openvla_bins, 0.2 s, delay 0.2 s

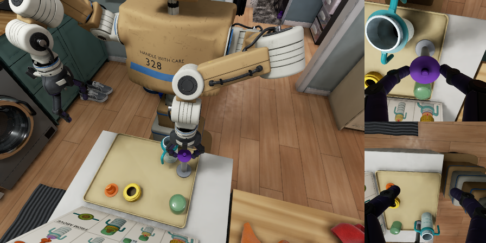R -343 -47 612, -1 60 80, 24 -78 58, 80, tips 0 -49 146, 0 48 147. L 8 114 643, -1 60 80, 100 6 -3, 44, tips 0 30 146, 0 -31 147. Base. Camera 722, 1 -60 -80

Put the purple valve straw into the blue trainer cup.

128 128 128 128 128 128 163 128 128 128 128 128 128 128 108 101 128 128 128 60 128 128 128 128 128 128 128 128 128
